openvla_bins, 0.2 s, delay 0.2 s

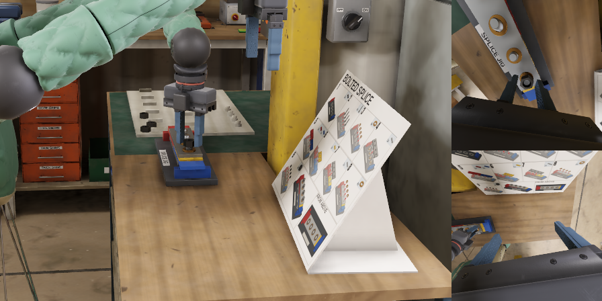R 65 -168 1351, -3 95 30, 28 30 -91, 110. L -82 -25 1697, -3 95 31, 87 18 -46, 36. Camera 581, 3 -95 -30

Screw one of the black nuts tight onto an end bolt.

128 128 128 128 128 128 255 128 128 128 128 127 128 0
